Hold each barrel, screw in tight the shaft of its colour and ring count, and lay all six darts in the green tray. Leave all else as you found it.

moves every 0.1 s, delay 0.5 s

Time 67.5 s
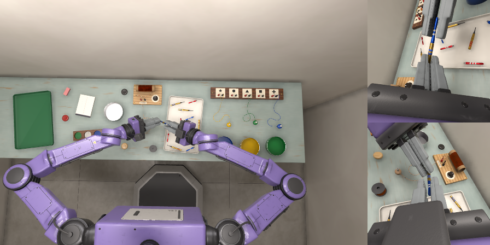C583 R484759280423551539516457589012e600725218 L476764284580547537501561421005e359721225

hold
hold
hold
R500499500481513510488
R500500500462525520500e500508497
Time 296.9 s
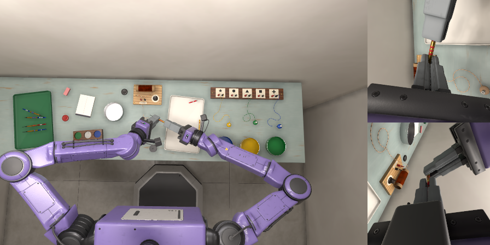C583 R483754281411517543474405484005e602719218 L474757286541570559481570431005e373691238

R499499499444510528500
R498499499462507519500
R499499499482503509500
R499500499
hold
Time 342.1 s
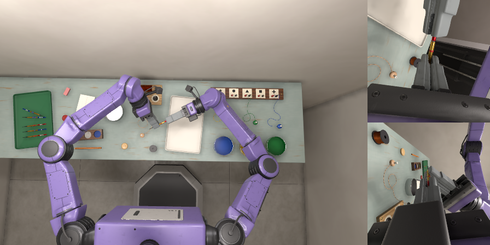C583 R485754282410516460484401495004e580735235 L474757277541569441518430431005e392712250

R500500500439512473500
R500500500438512473500
R500500500438511473500
R500500500438511473500
R500500500439511473500
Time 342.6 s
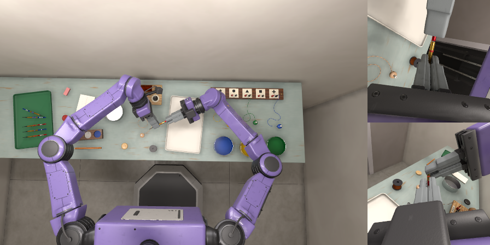C583 R485754282410516459457459580004e581730237 L474757277541569441518430431005e392712250

R500500500439512473500e499490504
R500500500439512473500
R500500500438512474500
R500500500438511474500
R500500500438511473500
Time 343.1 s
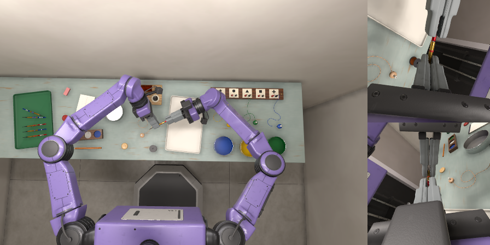C583 R485754282410517460478563575004e582724238 L475757277541569441518430431005e392712251

R500500500451509478500
R500500500472506487500
hold
hold
hold
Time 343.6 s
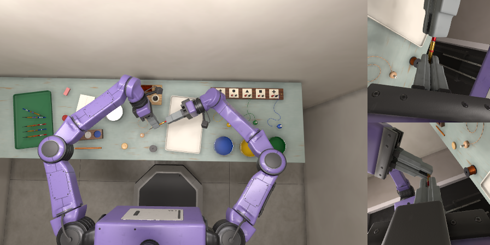C583 R485754282410516460520598495004e581718240 L475757277541569441518430431005e392712250

R500500500523496510510
R500500500545491520508
R500500500559489526500
R500500500562489527500
R500499500562489527500
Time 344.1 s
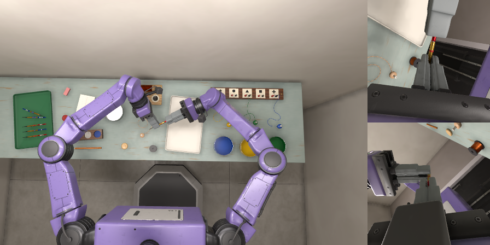C583 R485754282410517460537580452004e580714241 L475757277541569441518430431005e392712250

R500499500562488527500
R500499500562488527500
R500500500562489527500
R500500500561489527500
R500500500561489526500
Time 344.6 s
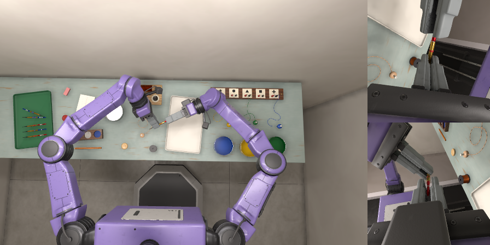C583 R485754282410517460506596527012e581719240 L475757277541569441518430431005e392712250

R500500500562489526500
R500500499562489527500e499516495
R500500499562489527500
R500500500561489527500
R500500500562489527500
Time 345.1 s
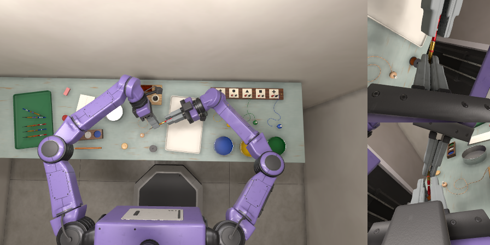C583 R485754282410516460463522590012e582725238 L475757277541569441518430431005e392712250

R500500500562488527500
R500500500562488526500
R500500500561489526500
R500499500561489527500
R500500499561488527500
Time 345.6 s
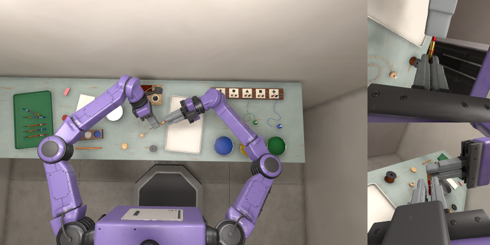C583 R485754282410516460463423552012e581732236 L475757277541569441518430431005e392712250

R500500500562488527500
R499500500562489527500
R499499500562489527500
R500500499562489527500
R500500500562488527500
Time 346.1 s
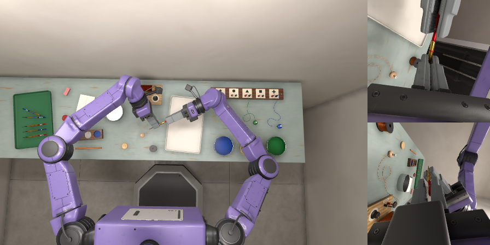C583 R485754282410516459504411455012e580736235 L475757277541569441518430431005e392712250

R500500500558489525500
R500500500539492517500
hold
R500500500504499502500
hold
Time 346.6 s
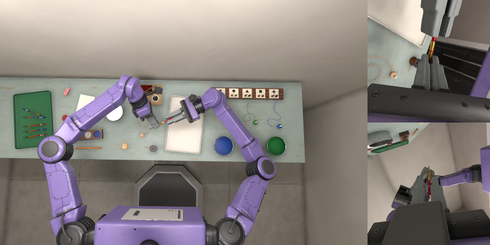C583 R485754282410517460541500409012e579740233 L475757277541569441518430431005e392712250

hold
R500500500477504490488
R500500499455509480500
R500500500441511474500
R500499500439511473500
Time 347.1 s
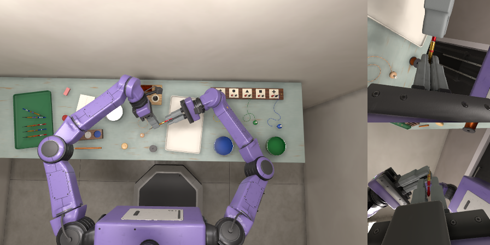C583 R485754282410517459544547423012e578742233 L475757277541569441518430431005e392712250

R500499500438511473500
R500500500438512473500
R500500500438512473500e503496500
R500500500439512473500
R500499500439512473500
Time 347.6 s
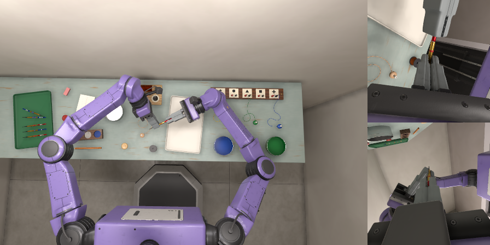C583 R485754282410517459539487409004e579740233 L474757277541569441518430431005e392712250

R500500500438512473500
R500500500438512473500
R500500500438511473500
R500500500439511473500
R500500501439511473500
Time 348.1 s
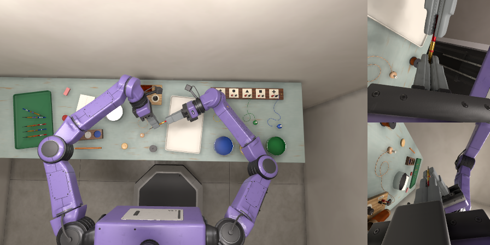C583 R485754282410516459499406465004e580737235 L474757277541569441518430431005e392712250

R500500500439512473500
R500500500438512473500
R500500500438512473500
R500500500438511473500
R500500500438511473500
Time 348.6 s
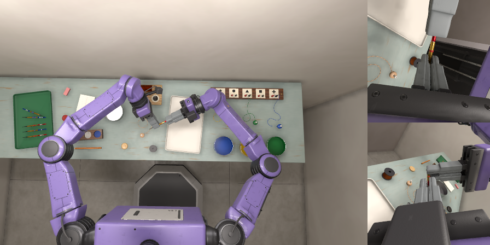C583 R485754282410516459460431561004e581732236 L475757277541569441518430431005e392712250

R500500500439512473500
R500500500439512473500
R500500500439512473500
R500500500438511474500e497489505
R500500500438511474500
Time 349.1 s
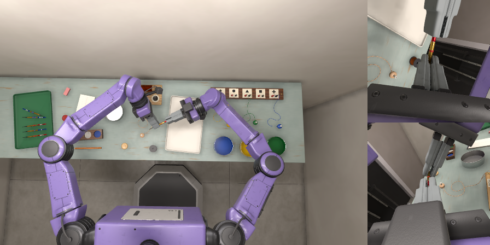C583 R485754282410517460467534588004e582726238 L475757277541569441518430431005e392712251

R500500500438512473500
R500500500442511474500
R500500500461507483500
hold
R501500500496501498500
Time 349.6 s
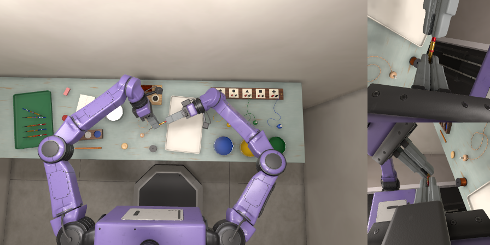C583 R485754282410517459511598516004e581719240 L475757277541569441518430431005e392712251

hold
hold
hold
R500500500521496509510
R500500500541493518508
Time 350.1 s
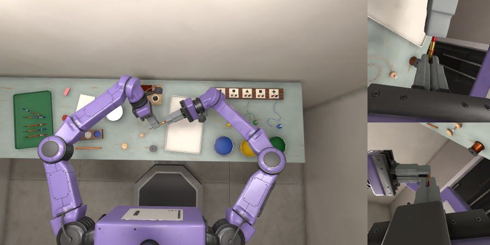C583 R485754282410517459537580453004e580714241 L474757277541569441518430431005e392712250

R500500500554490524500
R500499500556490525500
R500500500556489525500
R500500500556490524500
R500500500556490524500
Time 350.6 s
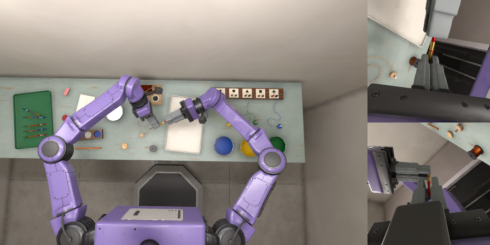C583 R485754282410517459532588466014e580714241 L474757277541569441518430431005e392712250

R500500500557490524500
R500500499557489524500
R500500500556490524500
R500500500556490525500
R500500500556490525500e499515495
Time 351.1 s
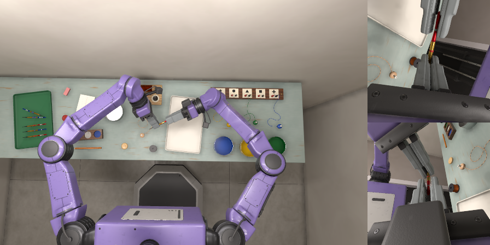C583 R485754283410517460491584554012e581721239 L474757277541569441518430431005e392712250

R500499500557489524500
R500499500556490524500
R499500500556490524500
R499500499556490525500
R500500499557489525500
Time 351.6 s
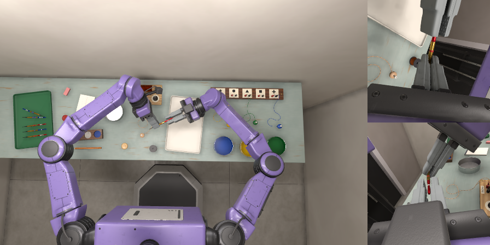C583 R485754282410516460461509592012e582726237 L474757277541569441518430431005e392712250

R500500499556489524500
R500500500556490524500
R500500500553491523500
R500500500536494516500
R500500500517497507500
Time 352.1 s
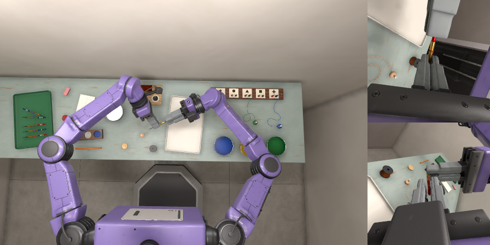C583 R485754282410516460467415541012e581732236 L475757277541569441518430431005e392712250

hold
hold
hold
R500500500479504491488
R500500500459507483500
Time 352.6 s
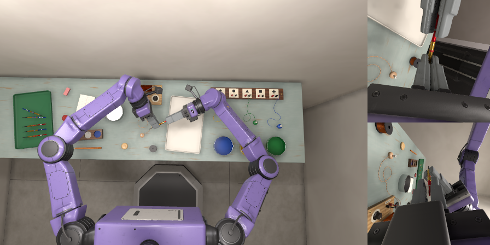C583 R485754282410516460499406465012e580736235 L475757277541569441518430431005e392712250

R500500500446510477500
R500500500444510476500
R500500500444510476500
R500500500445510476500
R500500500445510476500e502492502
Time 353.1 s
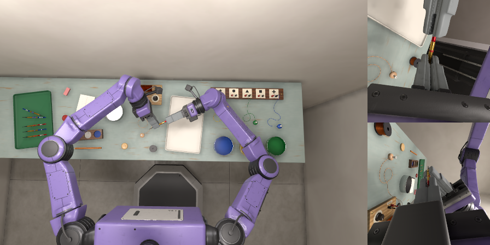C583 R485754282410516460492403478004e580736235 L474757277541569441518430431005e392712250

R500499500445510476500
R500500500444510476500
R500499500444510476500
R500500500444510476500
R500500500445510475500
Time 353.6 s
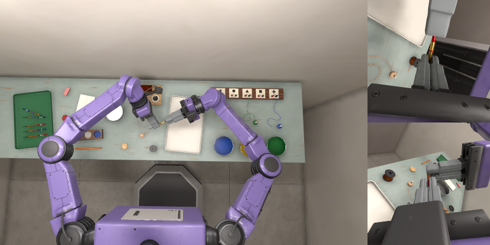C583 R485754282410516460460434563004e581731236 L474757277541569441518430431005e392712250

R500500500445510475500
R500500500445511476500
R500500500444511476500e500491502
R500500500444511476500
R500500500444510476500
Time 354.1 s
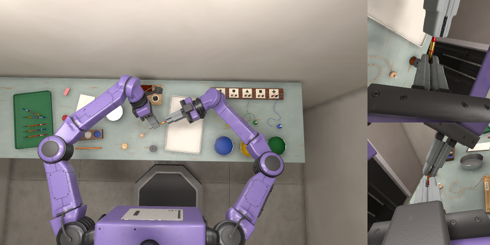C583 R485754282410516460465527590004e582726238 L474757277541569441518430431005e392712250

R500500500444510476500
R500500500444510476500
R500500500448510477500
R500500500465506484500
R500500499484503493500
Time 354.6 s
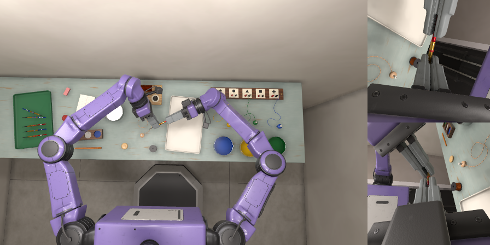C583 R485754282410517460503595532004e581721239 L475757277541569441518430431005e392712250

hold
hold
hold
R500499500500500500512
hold
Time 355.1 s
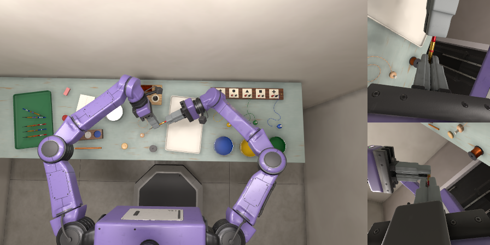C583 R485754282410517459535584458004e580715241 L475757277541569441518430431005e392712250

hold
R500500500
R502500501 L497500499
R506499502 L492501496
R512498505 L481503494502500501500
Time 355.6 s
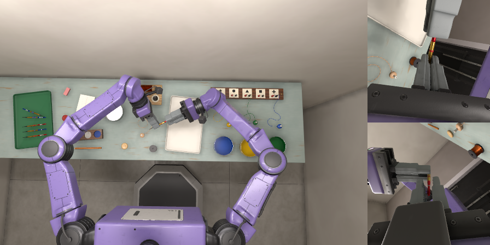C583 R485754282410517460535583456016e580715241 L475757277541569441518430431005e392712250

R518496508 L468505492506501503500
R522495509 L454505493511502505500
R524495510 L443504494513503506500
R522496509 L435504494512503506500
R517497507 L432504494511503505500
R510498504 L432505494509503505500
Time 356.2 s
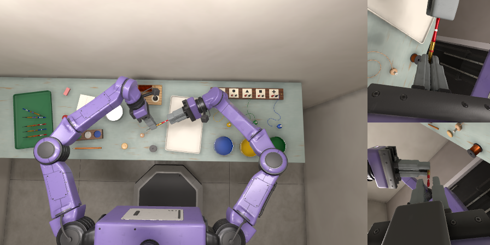C583 R487753283410517460535583456016e581714241 L472757276541570441518431430005e389712249

R505499502 L432504494508503504500
L432504494507503504500
L432504494507502504500e470499460
L432505494507502505500
L432505494506502505500
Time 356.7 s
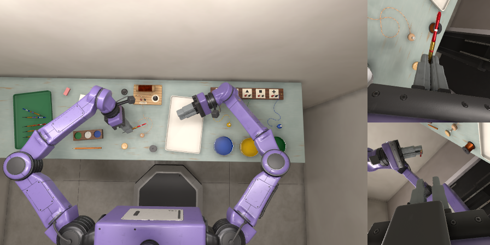C583 R497752288410517460535583456016e582713240 L445759272533583455521447418005e369706237

L432505494506502504500
L433506494506502504500
L432507494506502504500
L432507494506502504500
L432507494506502504500
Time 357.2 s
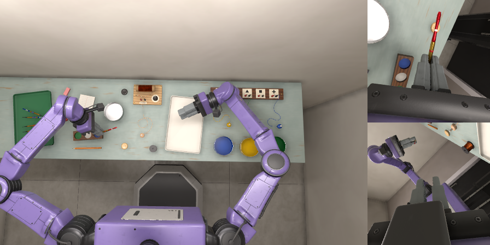C583 R498751288410517460535583456016e583713240 L413762269527590465521459411005e353705218

L432508494507503505500
L432509494507503505500
L432509494507502505500
L432511494507502505500
L432512494508502506500
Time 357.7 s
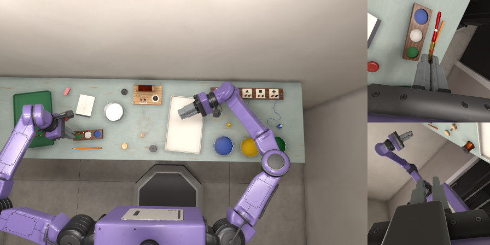C583 R498751288410517460535583456016e583713240 L379765266520595475520471406005e346706200

L433516495509503506500
L435520495510503507500
L444522496510503507500
L458522497508502506500
L474517499506502504500e499499495
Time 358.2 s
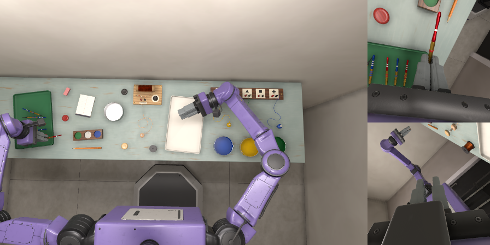C583 R498751288410517460535583456016e583713240 L347769262513598485518483403005e344709188

L488509500
R500500500
L500500500
hold
L500501500
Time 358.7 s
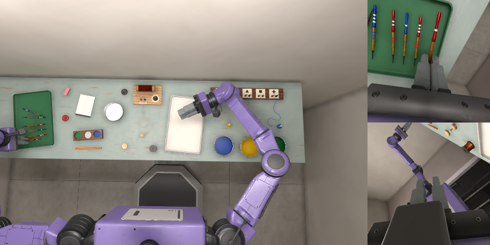C583 R498751288410517460535583456016e583713240 L322779260504600499515498401005e344712181

L500505500
L500510500
L500518500500500501500
L500523501
L501523500
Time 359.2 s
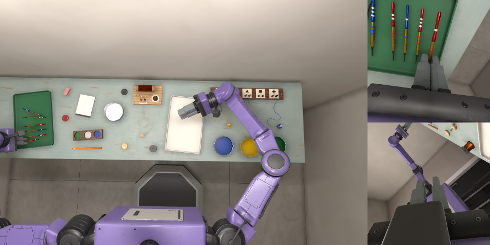C583 R498751288410517460535583456016e582713240 L320780260502600501514500401005e344711181

L500518500
L500511500
L500506500500500500500
hold
hold
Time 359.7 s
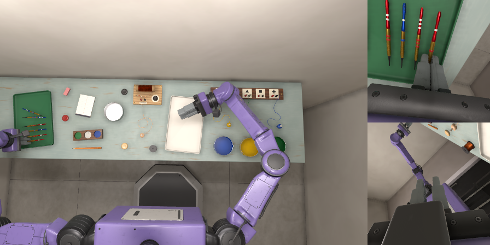C583 R498751288410517460535583456016e582713240 L320788260502600500514500401005e344711182

L500500500499500500510
L500500500499500500507
hold
hold
hold
